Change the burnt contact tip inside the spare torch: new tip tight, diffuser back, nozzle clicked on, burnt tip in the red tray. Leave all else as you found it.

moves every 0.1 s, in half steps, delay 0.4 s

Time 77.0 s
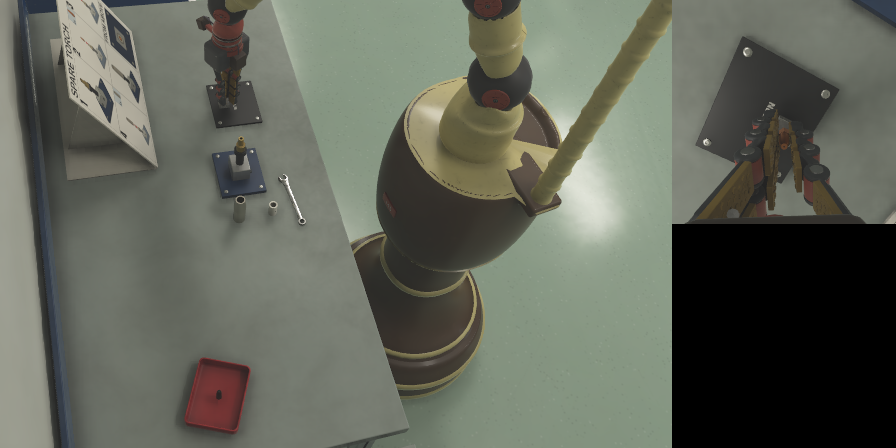C557 R483848551500600500431500428009e552702534

R502474499
R502452499
R503440498
R506444491502498499500
R507440478500492500500
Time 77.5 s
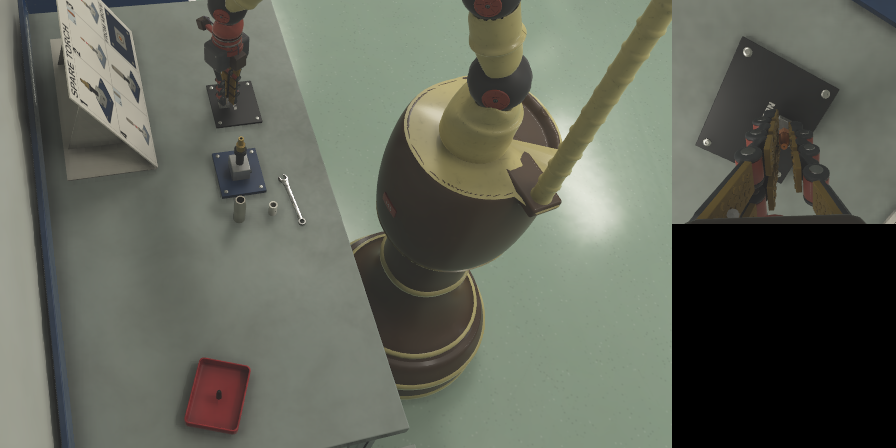C557 R483847551500600500431500428009e553701534

R512436463499486498500
R517428443499478498500
R520420426500472500500
R522414418500470500500
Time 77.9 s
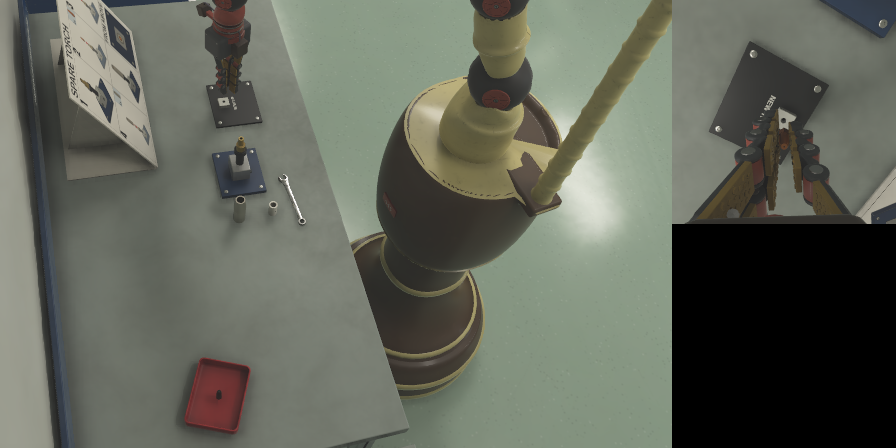C557 R484835549500600500433500426009e559694531

R524412414499468498500
R524422417499468498500
R522434418499468498500
R524458414498468497500
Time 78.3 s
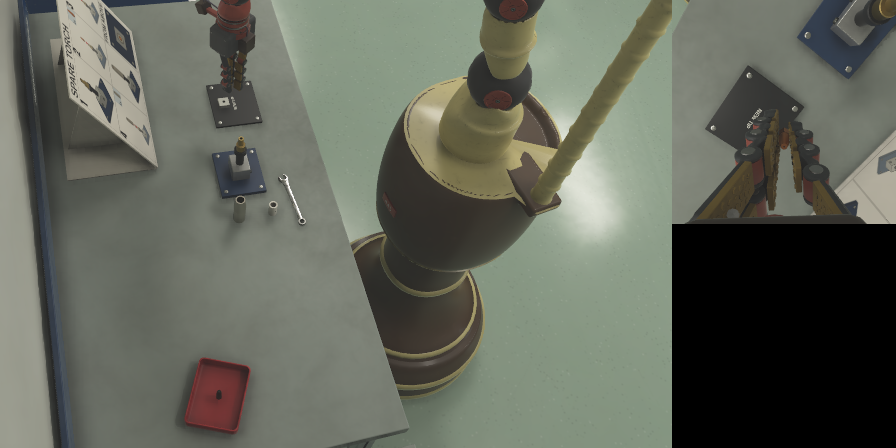C557 R487819535499600501447500415009e570685523

R525480411497466499500
R521502423497470499500
R518516440497476499500
R512532463497486499500
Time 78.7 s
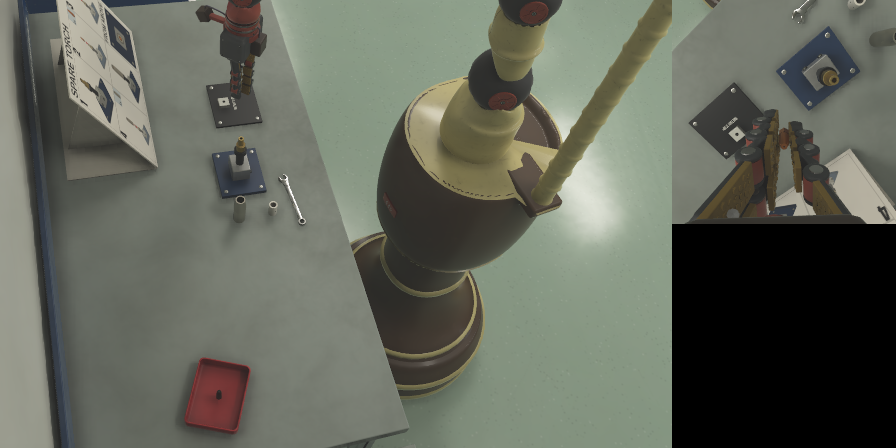C557 R492805517500600501469501405009e580679516

R506538484
R502524496
R503506501500500500500
hold
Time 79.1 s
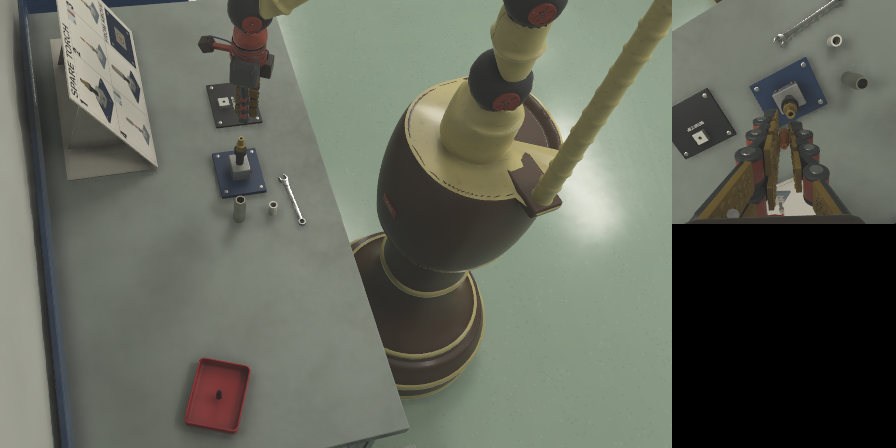C557 R496809503500600500486500401009e581679512

hold
R501510502
R501526502
R503526501
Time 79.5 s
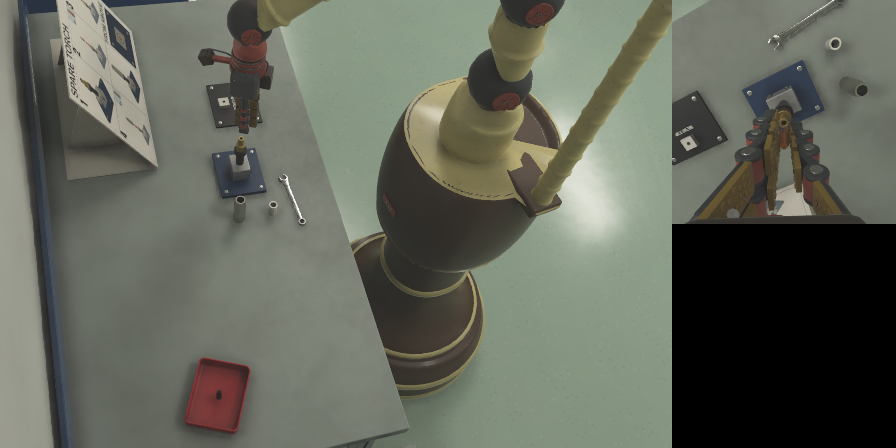C557 R496812503501600500487500401009e579680512

R502516499
R503510501
R503510501
R503506501
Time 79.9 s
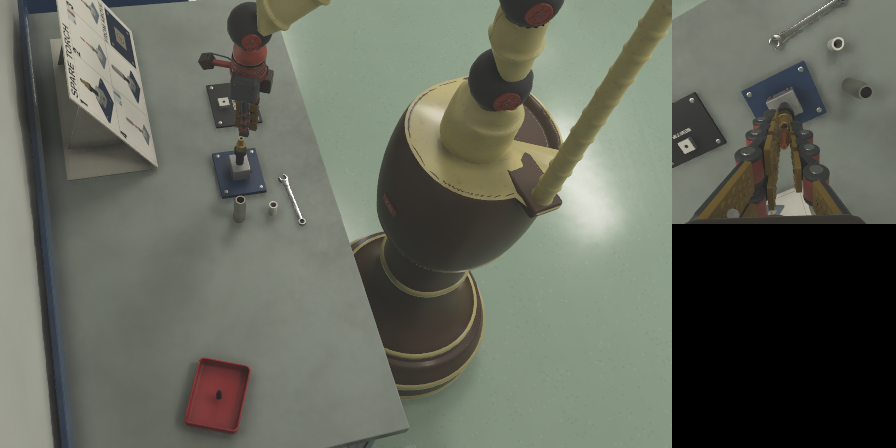C557 R496817503501600500487500401009e577681511

R504500499500508500500
R503500498500548500500
R502500496500594500500
R501500494500618500500
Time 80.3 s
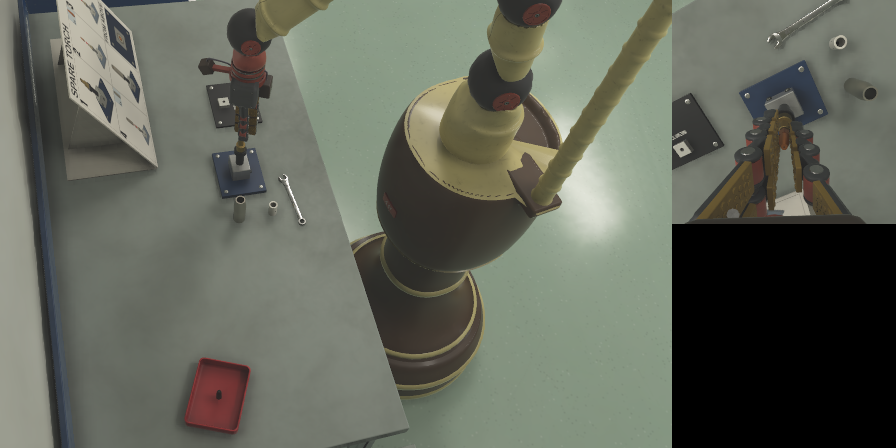C557 R496819503500600500487500401009e576682511

R498500494500622500500
R498500494500622500500
R498500497500622500500
R498498497500622500500
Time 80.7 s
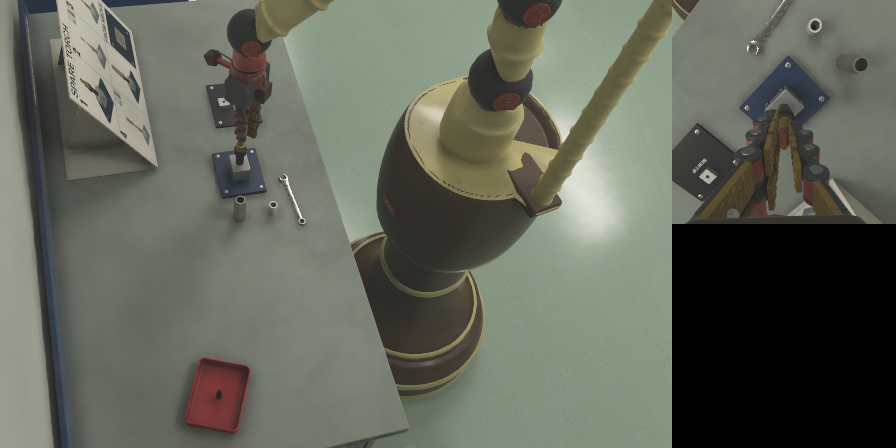C557 R495819502500600500435500424009e576682511

R496498498500622500500
R497498499500622500500
R496498501500624500500
R497498502500624500500
